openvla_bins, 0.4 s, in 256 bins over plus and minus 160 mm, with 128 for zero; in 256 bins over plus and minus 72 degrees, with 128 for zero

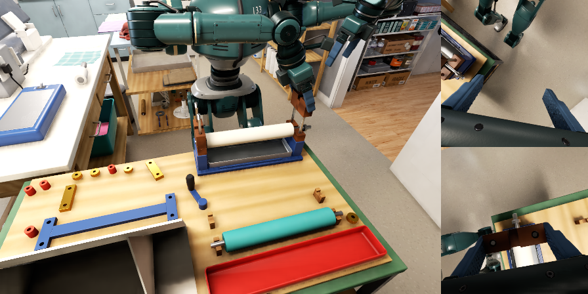R 232 -137 667, 43 62 65, 20 64 -74, 84. L 363 -276 724, -16 60 78, 75 -44 49, 94. Base. Camera 548, -1 -75 -66

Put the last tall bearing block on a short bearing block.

128 161 156 128 128 128 173 128 128 128 128 128 128 219 128 128 128
